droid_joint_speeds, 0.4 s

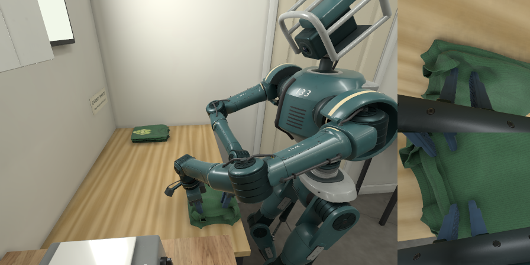R joints 68 7 -106 102 -129 80 -79, 344 42 831, 23 0 -97, 5 -100 1, 18. L joints 76 16 -105 74 -87 74 62, 444 58 830, -22 -2 -97, 8 -100 0, 20. Torso joints 451. Base. Camera 483 679 1458, -6 -90 -44, -100 7 -2

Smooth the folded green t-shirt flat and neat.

[0.00, 0.00, 0.00, 0.00, 0.00, 0.00, 0.00, 0.81, 0.00, 0.00, 0.00, 0.00, 0.00, 0.00, 0.00, 0.81, 0.000, 0.000, 0.000, 0.000]
